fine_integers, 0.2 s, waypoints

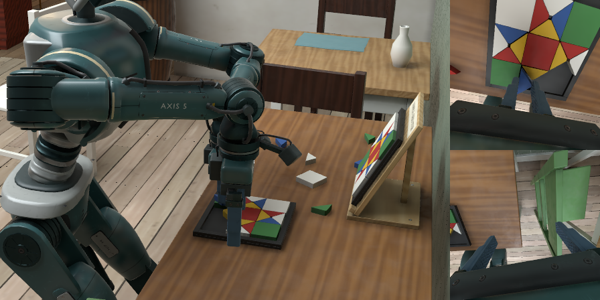R 386 -429 220, 0 0 -100, 0 -100 0, 110. L 332 -31 54, 1 -1 -100, -16 -99 1, 24. Base. Camera 449 -1470 818, -7 91 -41, 100 9 2
38563,-42862,21996,31410,14,3,11000,33161,-3055,5356,31251,-2541,87,2371,0,0,0

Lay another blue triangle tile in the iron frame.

38565,-42865,21995,31408,14,4,11000,32900,-2967,4856,31327,-2543,14,1880,15,1,-3
